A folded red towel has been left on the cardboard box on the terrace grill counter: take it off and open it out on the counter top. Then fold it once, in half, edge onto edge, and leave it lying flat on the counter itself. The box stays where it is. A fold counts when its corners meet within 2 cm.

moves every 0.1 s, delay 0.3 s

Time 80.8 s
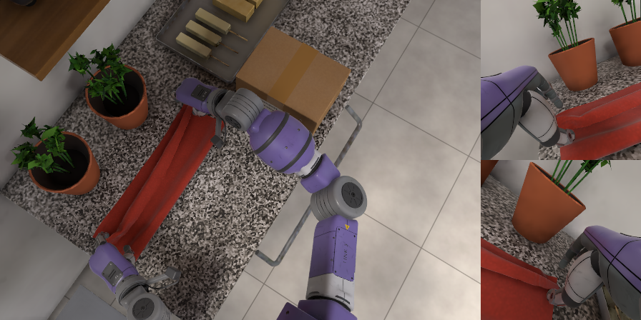C573 R466749360474594520420467550024t515520624i515574625m506543574r490540566e554733296 L430745275481587545578541454024t515481625i515425626m506457574r490460566e417700180

R498499502504500506500
R497501502
R497501502
R498501501
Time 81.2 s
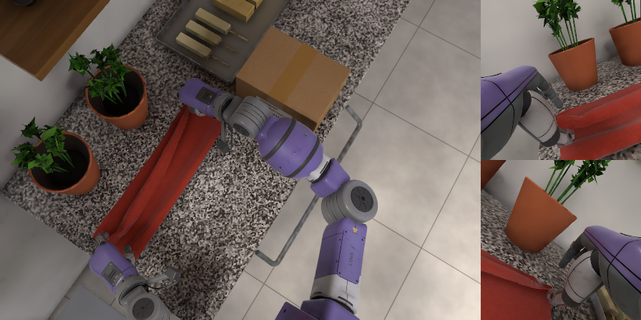C573 R465747361461588528425452545024t515520624i515574625m506543574r490540566e559735294 L430745275481587545578541454024t515481625i515425626m506457574r490460566e417700180

hold
hold
R500500500500500499500
R500502500497500496500t500502500i500498500
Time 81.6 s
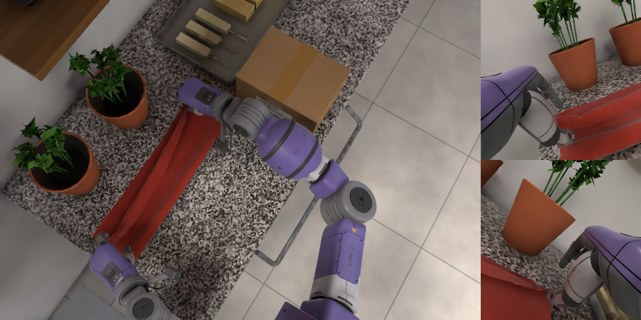C573 R463747361459586529426450545024t515520624i515574625m506543574r490540566e559736294 L430745275481587545578541454024t515481625i515425626m506457574r490460566e417700180

R500504500495500492500t500506499i500494499m500500498r500500498
R500505500493500490500t500504500i500496500m500500501r500500499
R499506501493501489500t500503500i500496500m500500501
R498505502493501489500t500502501i500497501r500500501
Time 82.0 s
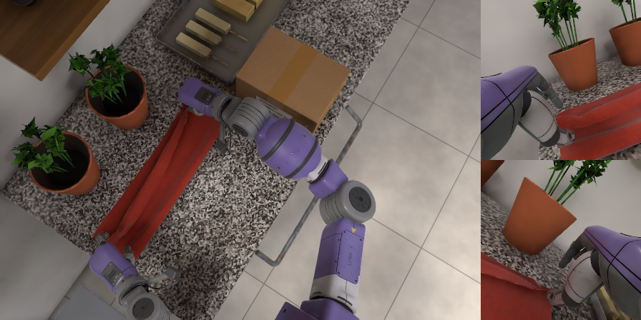C573 R464748361461588528425452546024t515520624i515574625m506543574r490540566e558735294 L430745275481587545578541454024t515481625i515425626m506457574r490460566e417700180

R497504501494500490500t500502500i500496500
R498502501496500493500t500503500i500496500
R499501500497500495500t500501500
R500501500t500505499i500494499m500500499r500500499
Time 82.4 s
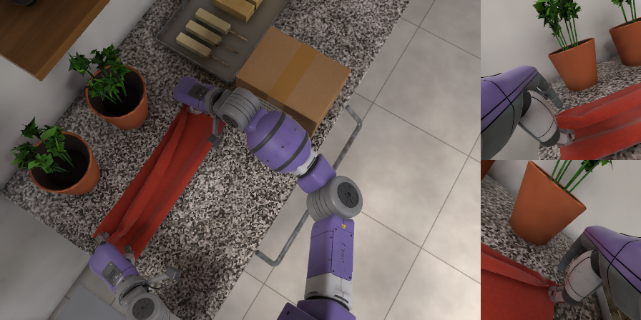C573 R464750361476595519419470551017t515524624i516569625m506543574r490540566e550734297 L430745275481587545578541454024t515481625i515425626m506457574r490460566e417700180

Rt499502500i499499500m500501500r499500500
Rt500503499i500497499m500500499r500500499
Rt500499501i500502501m500500501r500500501
Rt500501500i500498500m500500501r501500500
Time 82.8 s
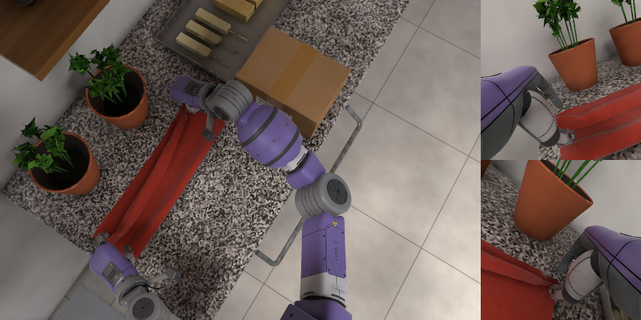C573 R463751361484598514417479552012t515527624i516565625m506543574r490540566e545733298 L430745275481587545578541454024t515481625i515425626m506457574r490460566e417700180

R501500500501501502500t500499501i500500501
R503500499502501503500t500504500i500495500
R504500498502500503500
R503500498t500505500i501494500
R502500499501500501500t500504500i501495500
